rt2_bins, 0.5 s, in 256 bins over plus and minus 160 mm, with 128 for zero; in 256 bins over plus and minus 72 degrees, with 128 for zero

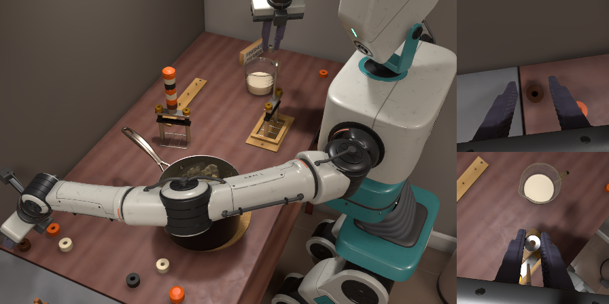R 409 -146 260, 20 -24 -95, -77 -64 0, 22. L 661 595 52, 56 8 -83, 15 -99 0, 48. Base. Camera -90 881 941, 38 -61 -69, -85 -53 0

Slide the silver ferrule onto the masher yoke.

0 106 148 141 129 128 126 253 128 128 128 128 128 128 158 128 128 128
